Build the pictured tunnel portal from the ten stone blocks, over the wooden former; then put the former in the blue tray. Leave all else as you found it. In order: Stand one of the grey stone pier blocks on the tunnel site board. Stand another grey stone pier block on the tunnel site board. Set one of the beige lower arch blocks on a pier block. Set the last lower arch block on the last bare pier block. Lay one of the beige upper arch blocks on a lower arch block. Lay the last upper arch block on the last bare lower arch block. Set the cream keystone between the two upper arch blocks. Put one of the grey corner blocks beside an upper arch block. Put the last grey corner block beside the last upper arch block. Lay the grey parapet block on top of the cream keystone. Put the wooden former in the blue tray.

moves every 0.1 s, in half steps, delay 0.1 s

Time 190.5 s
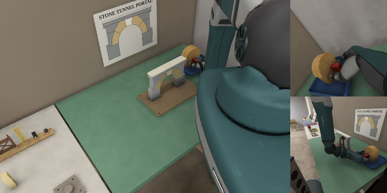C543 R549657469449534579584504553026t515519624i515575625m506544571e550553400

R505494487
R514486472500504500500
R524470452500506500500
R531454436500508500500
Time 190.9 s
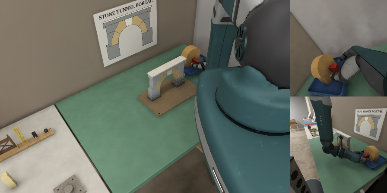C543 R551655465450534580585504552025t515519624i515575625m506543574e551552400

R530442432500508500500
R529438438500508500500
R520446454502506500500
R512462471502504500500
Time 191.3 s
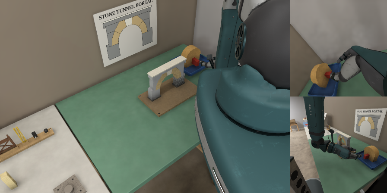C543 R557643451455534582588504547025t515519624i515575625m506543574e557540400

R505480487
hold
hold
hold
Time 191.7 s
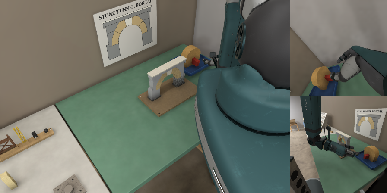C543 R559639449456534583589503546025t515519624i515575625m506543574e558535399

hold
hold
hold
hold
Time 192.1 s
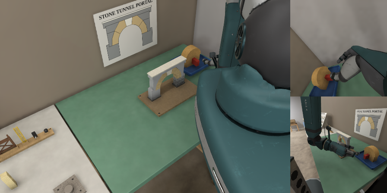C543 R558639449456534583589503546025t515519624i515575625m506543574e558535399

hold
hold
hold
hold
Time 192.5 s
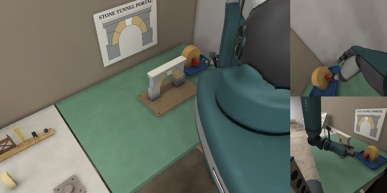C543 R558639449456534583589503546025t515519624i515575625m506543574e558535399

done
